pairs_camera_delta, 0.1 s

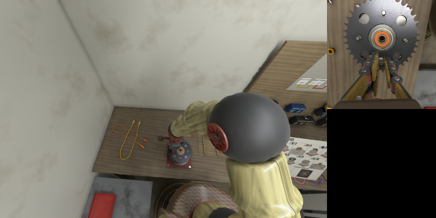R 63 257 844, 0 58 82, 1 82 -58, 11. Base. Camera 975, 0 -57 -82

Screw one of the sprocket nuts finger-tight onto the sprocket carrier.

position x=-1 y=-2 z=+0 rotation rx=+0.4 ry=+13.4 rz=+19.3 grip=+15 | base forward=+0 left=+0 turn_left=+0.0
